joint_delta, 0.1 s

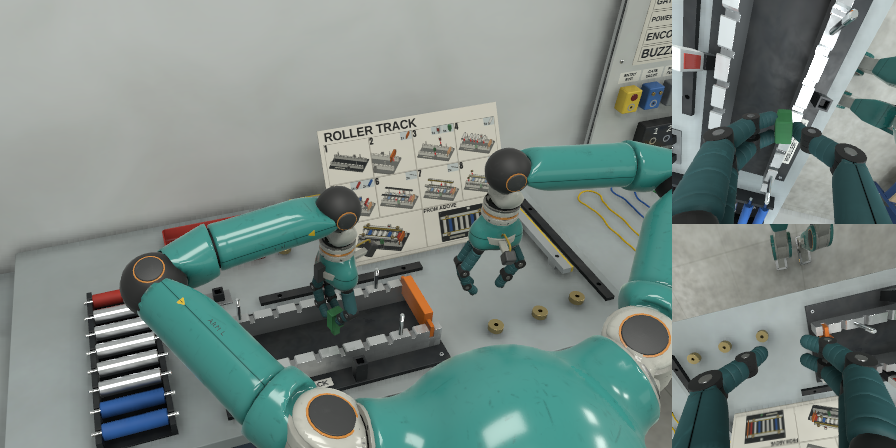R joints 125 76 -70 129 117 -93 3, 358 -155 172, 0 1 -100, 17 99 1, 35, tips 0 -26 145, 12 26 146, -12 26 146. L joints 116 62 -68 120 -75 95 -79, 409 108 126, 2 1 -100, -96 -28 -2, 12, tips 0 15 144, 12 -15 146, -12 -15 146. Torso joints 404. Base. Camera -404 377 1003, 75 -25 -62, -31 -95 0

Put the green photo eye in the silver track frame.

R498499499500498501500500t500499500i500499500m500499500 L500470511565510487453488t500483492i500515494m500515494 T501 B500500500
